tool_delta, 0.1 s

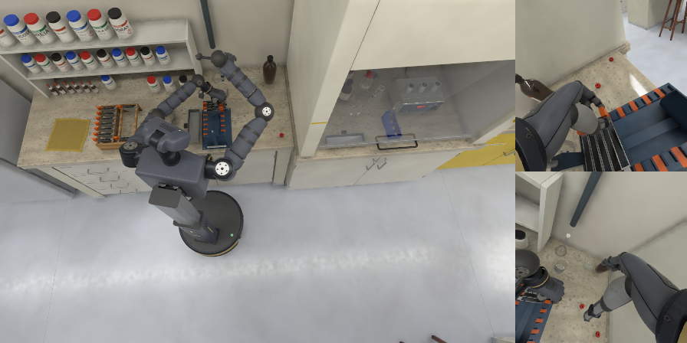R -176 1211 1029, 0 100 0, 18 0 98, 96, tips 15 -12 123, 21 106 124, 4 106 125, -13 107 122, -28 104 102. L -233 1514 998, 3 97 -24, -100 1 -5, 8, tips 16 -30 125, 15 -62 126, 7 -45 64, -10 -42 57, -22 -41 52. Base. Camera 1690, -1 93 36, 100 1 0

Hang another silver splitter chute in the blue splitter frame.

R500500500 L495503510500500500492t500491498i501508498m500500500r500501501l500500500
